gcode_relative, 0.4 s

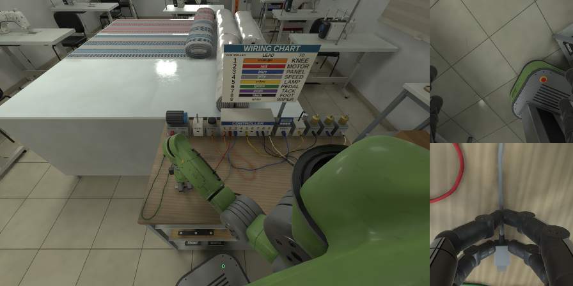R 453 -98 26, -9 2 -100, -92 37 9, 0, tips 18 -2 146, 18 6 148, -18 14 146, -18 -13 146. L 299 500 26, 0 0 -100, 38 -93 0, 126, tips 18 74 147, 18 -74 147, -18 -74 147, -18 74 147. Base. Head -30 50. Camera 99 -37 721, 56 -32 -76, -50 -87 0

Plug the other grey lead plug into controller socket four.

T1 G91 G1 X-0.8 Y-0.5 Z27.7
